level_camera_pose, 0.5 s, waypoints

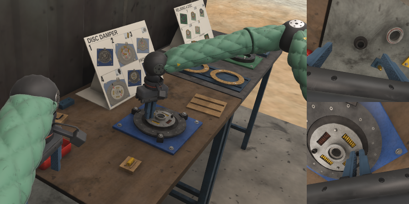R 64 653 1076, 0 100 1, -84 0 -54, 8. L -182 531 550, 0 100 0, -32 0 -95, 110. Camera 707, 6 48 87, 99 -12 0
R516663519500600501416500446008 L454633387500600500468500405110

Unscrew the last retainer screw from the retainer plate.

R516663519500600500452500412023 L455633388500600500468500405110
